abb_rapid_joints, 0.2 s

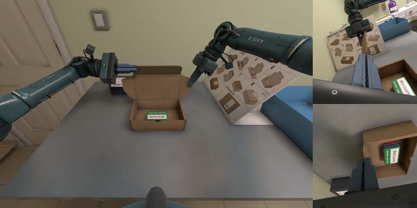R joints 107 29 -103 58 -54 80 -65, 602 -153 162, 4 42 -91, -100 -1 -5, 2. L joints 78 39 -69 68 -19 64 62, 574 87 235, 0 -100 -1, -80 1 -60, 2. Torso joints 295. Base. Head 0 38. Camera 115 0 416, 79 0 -61, 0 -100 0
T_ROB_R: MoveAbsJ [106.9,29.1,-103.5,58.2,-53.9,79.6,-64.6], vmax, fine, tool0;
T_ROB_R: g_MoveTo 2.0;
T_ROB_L: MoveAbsJ [77.5,38.9,-69.5,67.8,-18.5,64.0,62.2], vmax, fine, tool0;
T_ROB_L: g_MoveTo 1.6;
Set_torso [295.0];
Set_base [0.0,0.0,0.0];
Set_head [0.0,37.7];

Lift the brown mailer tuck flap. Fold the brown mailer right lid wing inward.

T_ROB_R: MoveAbsJ [106.7,28.8,-103.4,57.6,-53.7,80.0,-64.8], vmax, fine, tool0;
T_ROB_R: g_MoveTo 0.0;
T_ROB_L: MoveAbsJ [73.1,39.4,-64.6,70.3,-22.6,63.8,41.9], vmax, fine, tool0;
T_ROB_L: g_MoveTo 0.0;
